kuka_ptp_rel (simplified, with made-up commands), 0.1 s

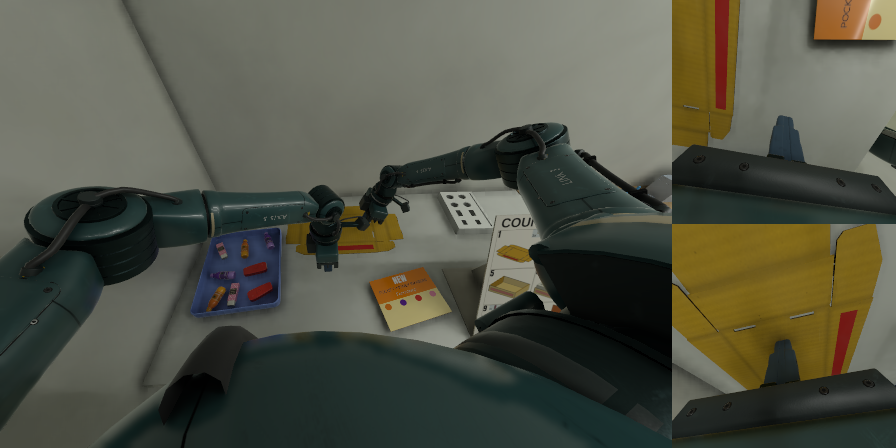R joints 83 48 -122 69 -57 42 -65, 533 -320 17, 14 32 -94, -93 36 -1, 0. L joints 86 -15 -113 67 -83 69 -30, 397 -142 74, -3 0 -100, -93 35 3, 0. Torso joints 446. Base. Head -24 47. Camera 101 -32 574, 62 -28 -73, -41 -91 0

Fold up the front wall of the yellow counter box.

R: PTP_REL {A1 1.02, A2 1.39, A3 -1.34, A4 3.69, A5 -2.01, A6 -1.60, A7 2.49}
